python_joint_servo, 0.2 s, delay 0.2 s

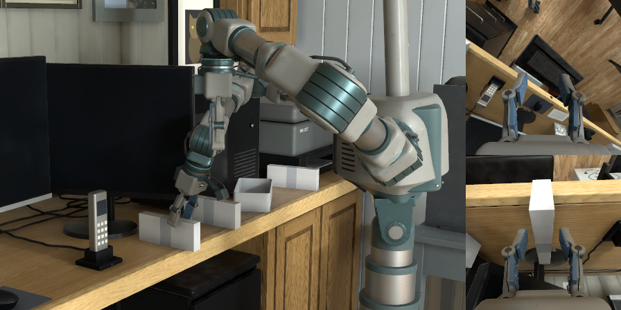R joints 115 15 -120 102 85 -70 112, 521 -54 896, 31 -16 -94, 44 90 0, 50. L joints 146 60 -109 110 -58 106 -117, 383 305 1160, 0 0 -100, -21 98 0, 50. Torso joints 302. Base. Camera 195 1702 1405, 11 -98 -19, -99 -11 1
right.servo_j([2.016, 0.265, -2.088, 1.780, 1.491, -1.223, 1.955])
right.gripper.move(0.050)
left.servo_j([2.550, 1.052, -1.900, 1.919, -1.010, 1.856, -2.051])
left.gripper.move(0.050)
torso.move(0.302)
base.move(0.000, 0.000, 0.000)

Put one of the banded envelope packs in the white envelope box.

right.servo_j([2.013, 0.265, -2.088, 1.779, 1.488, -1.222, 1.955])
right.gripper.move(0.010)
